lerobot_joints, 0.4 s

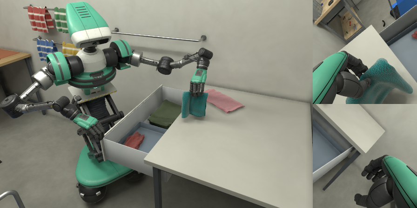R joints 45 64 -31 118 74 -57 -1, 526 -195 281, 13 11 -99, 75 64 17, 43, tips 15 18 125, 21 76 126, 4 75 125, -13 76 122, -27 78 109. L joints 78 43 -23 60 78 -102 -56, 611 363 367, -1 1 -100, -47 88 1, 3, tips 17 -43 122, 22 -62 126, 3 -61 125, -13 -53 121, -27 -56 109. Torso joints 181. Base. Camera 1454 -457 976, -72 48 -50, 57 82 -4
{"right_j1.pos": 45.3, "right_j2.pos": 64.5, "right_j3.pos": -31.3, "right_j4.pos": 117.9, "right_j5.pos": 73.9, "right_j6.pos": -56.9, "right_j7.pos": -0.7, "right_grip.pos": 44, "right_thumb_x.pos": 15.2, "right_thumb_y.pos": 17.9, "right_thumb_z.pos": 124.5, "right_index_x.pos": 20.9, "right_index_y.pos": 75.5, "right_index_z.pos": 125.6, "right_middle_x.pos": 3.8, "right_middle_y.pos": 75.5, "right_middle_z.pos": 125.4, "right_ring_x.pos": -12.8, "right_ring_y.pos": 75.9, "right_ring_z.pos": 121.8, "right_little_x.pos": -27.5, "right_little_y.pos": 77.9, "right_little_z.pos": 109.3, "left_j1.pos": 78.0, "left_j2.pos": 42.5, "left_j3.pos": -23.1, "left_j4.pos": 59.9, "left_j5.pos": 78.4, "left_j6.pos": -101.6, "left_j7.pos": -55.6, "left_grip.pos": 3, "left_thumb_x.pos": 17.4, "left_thumb_y.pos": -43.4, "left_thumb_z.pos": 121.7, "left_index_x.pos": 22.5, "left_index_y.pos": -62.1, "left_index_z.pos": 126.1, "left_middle_x.pos": 3.3, "left_middle_y.pos": -60.9, "left_middle_z.pos": 125.2, "left_ring_x.pos": -12.5, "left_ring_y.pos": -53.4, "left_ring_z.pos": 121.2, "left_little_x.pos": -27.0, "left_little_y.pos": -56.0, "left_little_z.pos": 109.2, "t1.pos": 180.8, "forward.pos": 0.0, "left.pos": 0.0, "turn_left.pos": 0.0}

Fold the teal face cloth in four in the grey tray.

{"right_j1.pos": 45.2, "right_j2.pos": 64.5, "right_j3.pos": -31.3, "right_j4.pos": 117.9, "right_j5.pos": 73.9, "right_j6.pos": -56.9, "right_j7.pos": -0.7, "right_grip.pos": 45, "right_thumb_x.pos": 14.9, "right_thumb_y.pos": 17.7, "right_thumb_z.pos": 124.3, "right_index_x.pos": 20.9, "right_index_y.pos": 75.4, "right_index_z.pos": 125.7, "right_middle_x.pos": 3.8, "right_middle_y.pos": 75.5, "right_middle_z.pos": 125.3, "right_ring_x.pos": -12.7, "right_ring_y.pos": 75.6, "right_ring_z.pos": 121.8, "right_little_x.pos": -28.0, "right_little_y.pos": 77.4, "right_little_z.pos": 109.3, "left_j1.pos": 72.4, "left_j2.pos": 44.0, "left_j3.pos": -21.3, "left_j4.pos": 70.6, "left_j5.pos": 78.2, "left_j6.pos": -98.7, "left_j7.pos": -44.9, "left_grip.pos": 0, "left_thumb_x.pos": 21.2, "left_thumb_y.pos": -78.0, "left_thumb_z.pos": 100.0, "left_index_x.pos": 19.5, "left_index_y.pos": -34.5, "left_index_z.pos": 113.9, "left_middle_x.pos": 4.6, "left_middle_y.pos": -47.2, "left_middle_z.pos": 119.1, "left_ring_x.pos": -12.5, "left_ring_y.pos": -53.3, "left_ring_z.pos": 121.1, "left_little_x.pos": -27.1, "left_little_y.pos": -56.6, "left_little_z.pos": 109.2, "t1.pos": 180.8, "forward.pos": 0.0, "left.pos": -0.2, "turn_left.pos": 0.0}
